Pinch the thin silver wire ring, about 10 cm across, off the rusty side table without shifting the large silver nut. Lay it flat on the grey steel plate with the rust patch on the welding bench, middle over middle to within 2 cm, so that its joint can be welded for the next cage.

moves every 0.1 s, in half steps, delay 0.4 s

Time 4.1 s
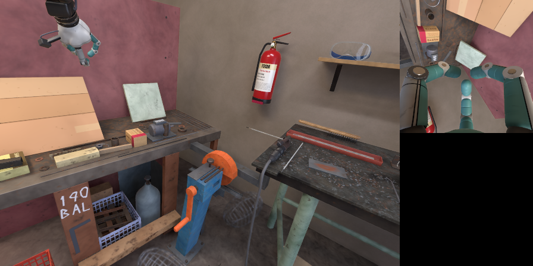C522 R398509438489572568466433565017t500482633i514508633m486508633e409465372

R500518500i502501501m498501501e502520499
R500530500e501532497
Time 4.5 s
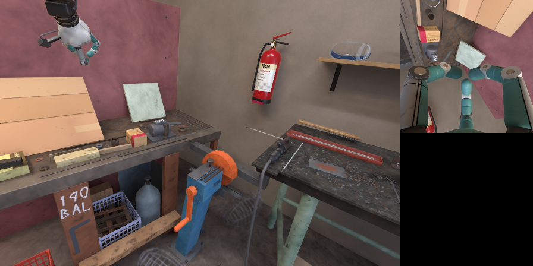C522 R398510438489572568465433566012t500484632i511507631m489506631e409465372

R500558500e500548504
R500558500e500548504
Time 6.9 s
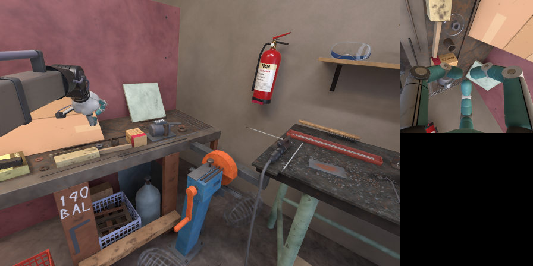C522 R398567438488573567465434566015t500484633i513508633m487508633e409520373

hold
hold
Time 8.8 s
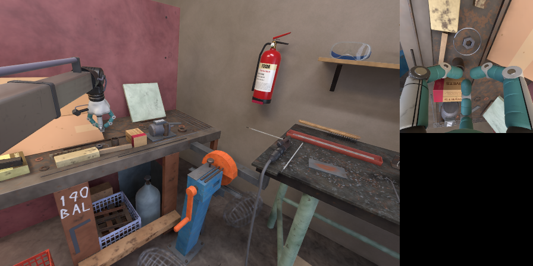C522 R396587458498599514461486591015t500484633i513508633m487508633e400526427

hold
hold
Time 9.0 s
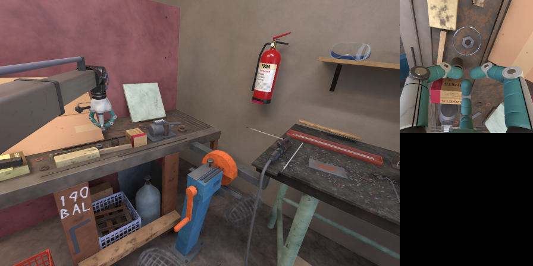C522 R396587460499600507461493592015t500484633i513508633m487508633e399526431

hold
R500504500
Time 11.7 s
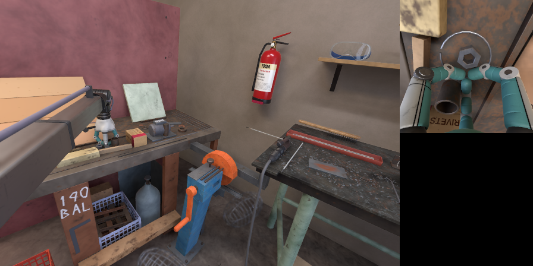C522 R395613462500600500461500592004t500491633i509505633m491505633e398552437

hold
Rt500505497i494497496m507496496
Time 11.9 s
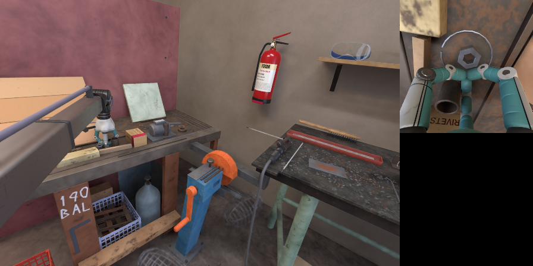C522 R396613462500600500461500592002t500492633i508504633m492505633e398551437

Ri493497495m507495495
Rt500504497i495498496m506496496
Rt500499498i500500498m501499498
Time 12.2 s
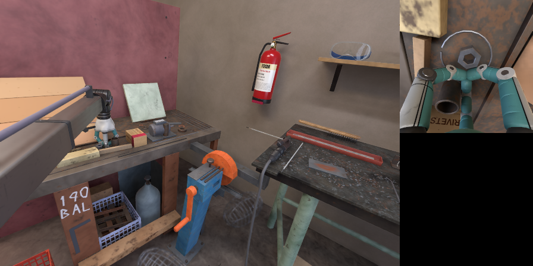C522 R395613462500600500461500592001t500493633i507504633m492505633e398552437

Rt500493499i505503499m496502499
Rt500492500i506504500m495503500
Rt500493501i506505501m495503501
Rt500497501i503502501
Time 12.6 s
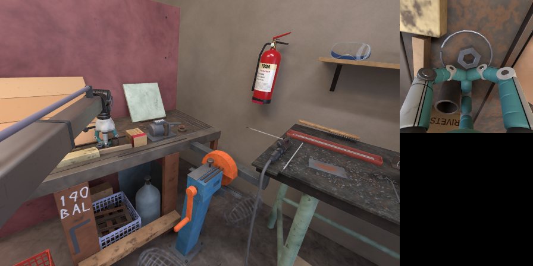C522 R395613462500600500461500592001t500493633i507504633m492505633e398552437

hold
hold
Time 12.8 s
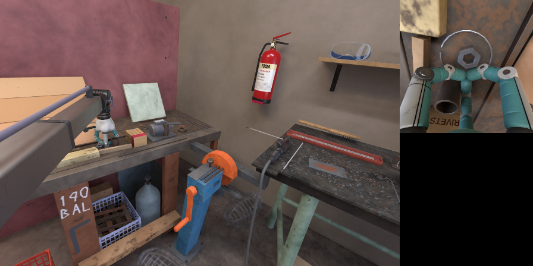C522 R395613462500600500461500592006t500489632i510505632m490506631e398552437

hold
hold
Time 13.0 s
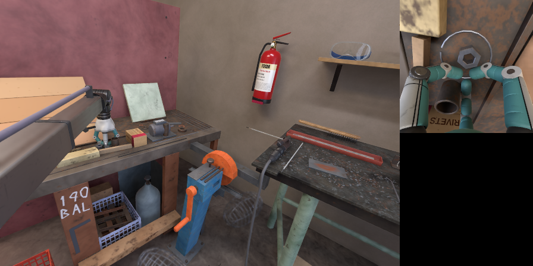C522 R395613462500600500461500592015t500484633i514508633m486508633e398552437

R500502500
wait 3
Rt500504500i497499500m503498500
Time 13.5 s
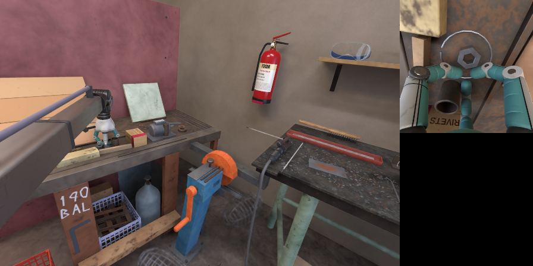C522 R395613462500600500461500592015t500484633i514508633m486508633e398552437

Rt500505500i496498500m504498500
Rt500505500i496498500m504498500
Rt500504500i496498500m504498500
Rt500504501i496498501m504498501
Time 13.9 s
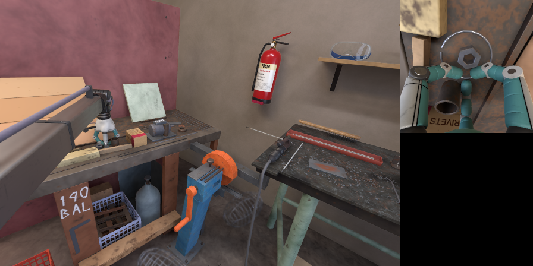C522 R395613462500600500461500592015t500484632i513508632m486508632e398552437

Rt500504501i496498501m504498501
Rt500505500i496498500m499500500
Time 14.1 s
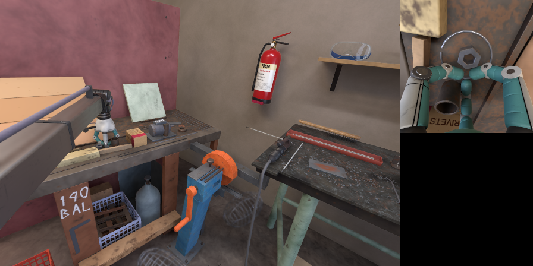C522 R395613462500600500461500592010t500488632i511507632m489507632e398552437

Rt500501499i498499499m502499499
Rt500503497i495497496m505497496
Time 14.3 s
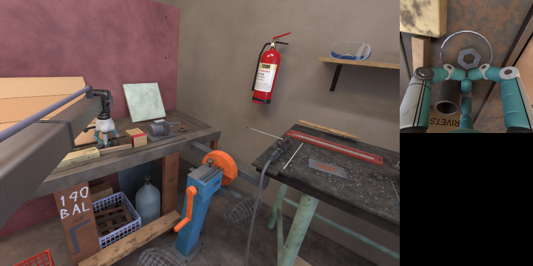C522 R395613462500600500461500592005t500490632i509505632m491506632e398552437

hold
hold
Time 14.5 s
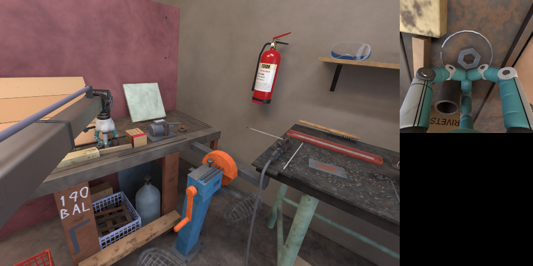C522 R395613462500600500461500592002t500492633i508505633m492505633e398552437

hold
R500498500
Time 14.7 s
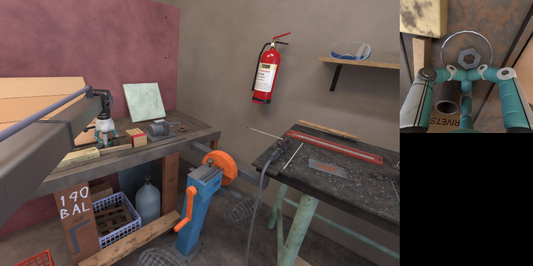C522 R395613461500600500461500592001t500493633i507504633m491506633e398552437

R500490500e500490500
R500478500e500478500
R500464500e501466502
R500454500t500504497i494497495m506496496e501458502
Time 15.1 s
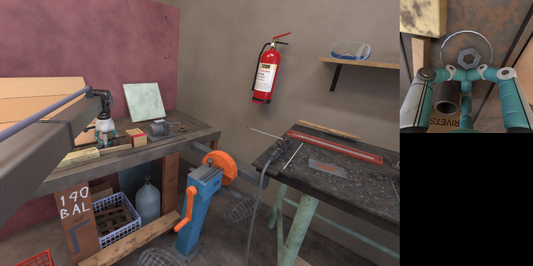C522 R395613462500600500461500592001t500493632i507504632m491505632e398552437

R500444500m507496496e501452502
R500438500t500505496i493496494m508495495e501452502
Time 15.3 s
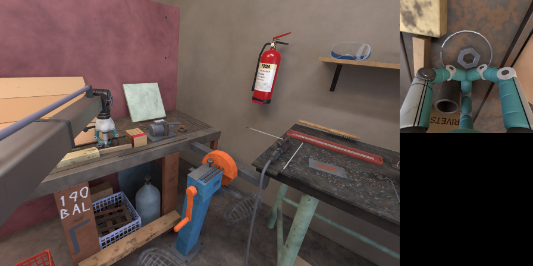C522 R395612462500600500461500592001t500493632i507504633m491505632e398551437

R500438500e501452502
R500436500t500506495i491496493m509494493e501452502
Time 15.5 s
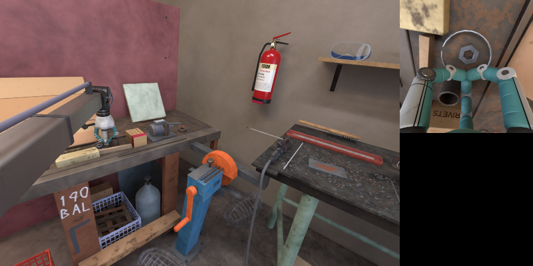C522 R395608462500600500461500592001t500493632i507504633m492505632e398548437

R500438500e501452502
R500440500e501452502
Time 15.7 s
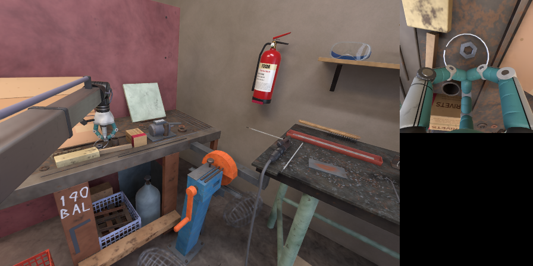C522 R395603462500600500461500592001t500493632i507504633m492505632e398543437

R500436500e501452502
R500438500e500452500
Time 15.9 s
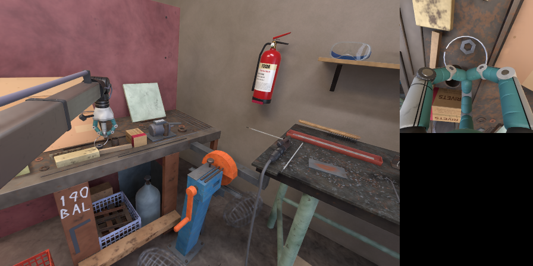C522 R395597462500600500461500592001t500493632i508503633m492505632e398535437

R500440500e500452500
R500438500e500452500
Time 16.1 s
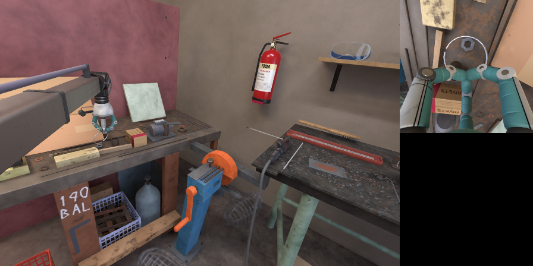C522 R395593462500600500461500592001t500493632i508503633m492505632e398533437

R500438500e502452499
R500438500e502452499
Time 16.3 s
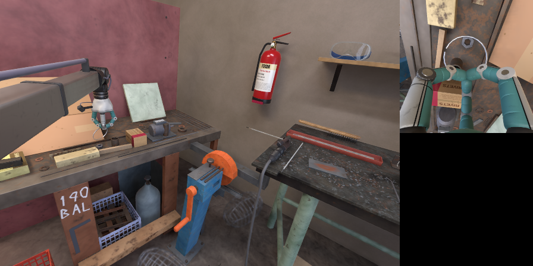C522 R395588462500600500461500592001t500493632i508503633m492505632e398528437

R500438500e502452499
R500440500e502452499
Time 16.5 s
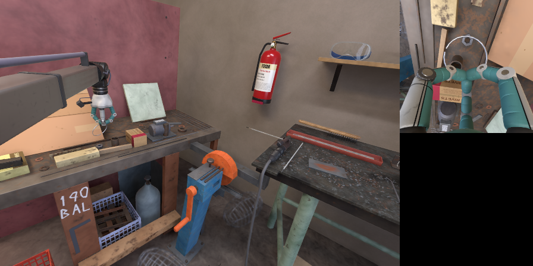C522 R395582462500600500461500592001t500493632i508503633m492505632e398520437

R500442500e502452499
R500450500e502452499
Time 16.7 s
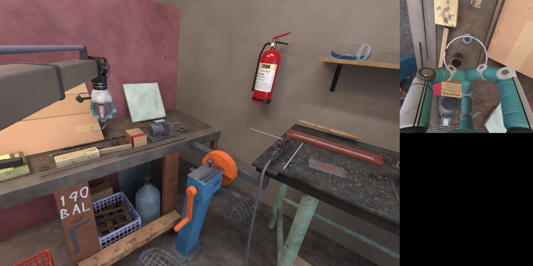C522 R395578462500600500461500592001t500493632i508503633m492505632e398518437

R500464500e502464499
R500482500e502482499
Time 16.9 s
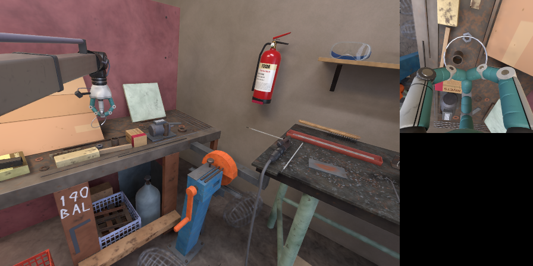C522 R395573462500600500461500592001t500493632i508503633m492505632e398513437

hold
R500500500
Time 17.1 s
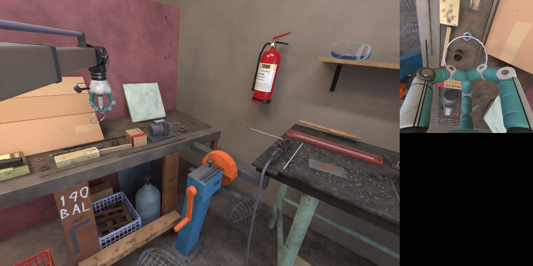C522 R395568462500600500461500592001t500493632i508503633m492505632e398508437

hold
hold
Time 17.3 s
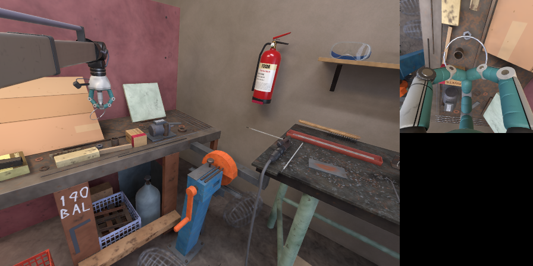C522 R395565462500600500461500592001t500493632i508503633m492505632e398504437

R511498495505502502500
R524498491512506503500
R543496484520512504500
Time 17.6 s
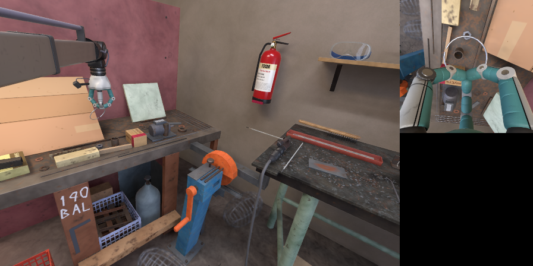C522 R395565462500600500461500592001t500493632i508503633m492505632e398503437

R553494482527514505500
R565490479532518507500
R570486476536518507500
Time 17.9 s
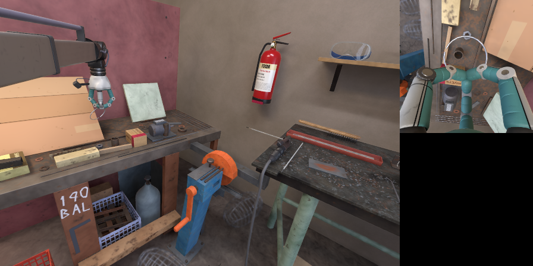C522 R396565462500600501462499592001t500493632i508503633m492505632e399503436

R574480474536520507500
R576476473536520505500
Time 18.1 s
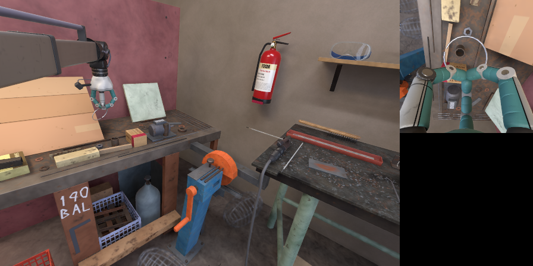C522 R399564460499600508465492593001t500493632i508503633m492505632e403503431

R578472473534520506500
R580470474534522506500
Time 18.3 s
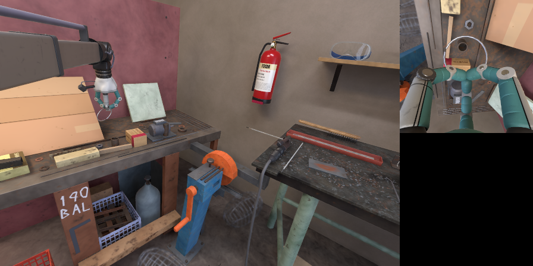C522 R406564459497598518471482594001t500493632i508503633m492505632e410503423

R584466472535522508500
R590464471533524509500
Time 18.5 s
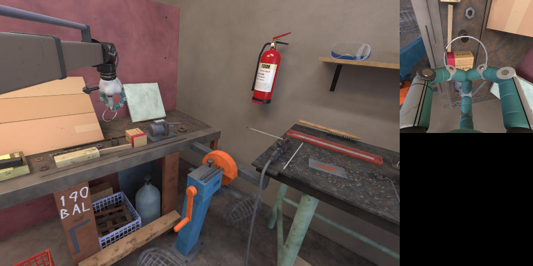C522 R413562456496595531478469592001t500493632i508503633m492505632e417503413

R596464469531524510500
R602464468528526509500
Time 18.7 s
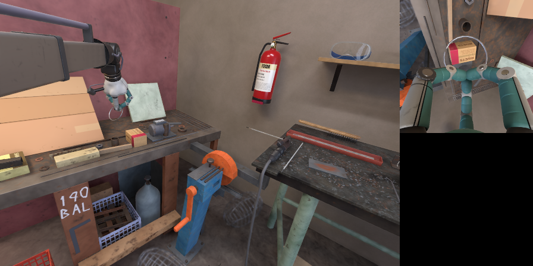C522 R421559454497591542485458589001t500493632i508503633m492505632e423503404

R604466467526526508500
R606472468520526510500
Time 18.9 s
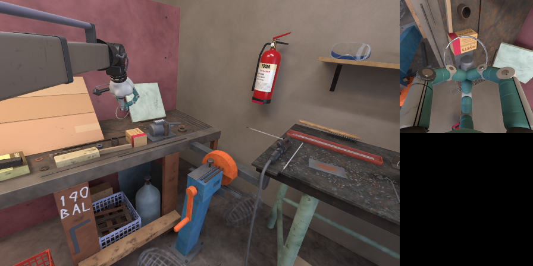C522 R429555452498585553493447585001t500493632i508503633m492505632e430503395

R609482469514526511500
R611490468510528511500
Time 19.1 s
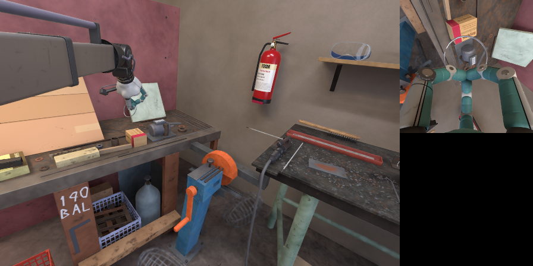C522 R439552449500579562502438579001t500493632i508503633m492505632e437503387

R610496466505528511500
R610498466503528512500
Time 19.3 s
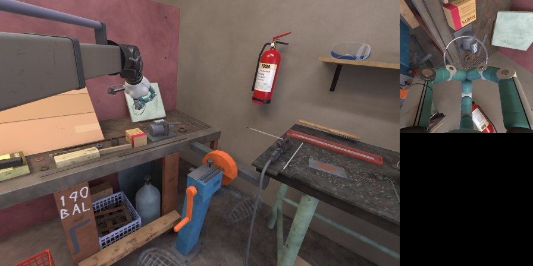C522 R449548446504573568511432572001t500493632i508503633m492505632e445503379

R611500468501526513500
R611500468501526513500
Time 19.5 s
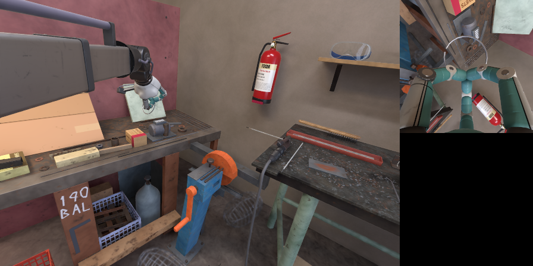C522 R460546443507569572520429567001t500493632i508503633m492505632e453503374

R611500468501528513500
R611500468501528513500
